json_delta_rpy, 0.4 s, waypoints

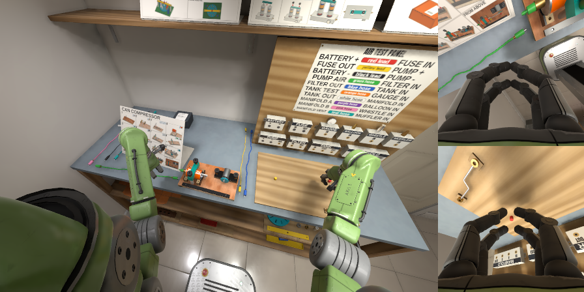R 579 -415 117, 28 -19 -94, 62 78 2, 10, tips 18 -13 147, 18 13 147, -18 13 147, -18 -13 147. L 431 407 144, 9 6 -99, -50 -86 -10, 0, tips 18 5 146, 18 -8 145, -18 -7 146, -18 7 146. Base. Camera 120 26 768, 65 15 -75, 23 -97 0

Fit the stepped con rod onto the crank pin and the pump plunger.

{"right": {"position": {"x": -8.3, "y": -6.5, "z": 2.0}, "rotation": {"roll": 0.3, "pitch": -0.4, "yaw": 0.0}, "thumb": {"thumb_x": 0.0, "thumb_y": -0.8, "thumb_z": -0.2}, "index": {"index_x": 0.0, "index_y": -0.1, "index_z": 0.0}, "middle": {"middle_x": 0.0, "middle_y": 0.7, "middle_z": 0.1}}, "left": {"position": {"x": -7.8, "y": -7.1, "z": 6.4}, "rotation": {"roll": 0.1, "pitch": -0.5, "yaw": 0.0}, "thumb": {"thumb_x": 0.0, "thumb_y": -2.5, "thumb_z": -1.1}, "index": {"index_x": 0.0, "index_y": 3.0, "index_z": -1.1}, "middle": {"middle_x": 0.0, "middle_y": 3.7, "middle_z": -1.6}, "ring": {"ring_x": 0.0, "ring_y": -3.6, "ring_z": -1.6}}, "base": {"forward": -62.2, "left": -54.5, "turn_left": -0.1}}
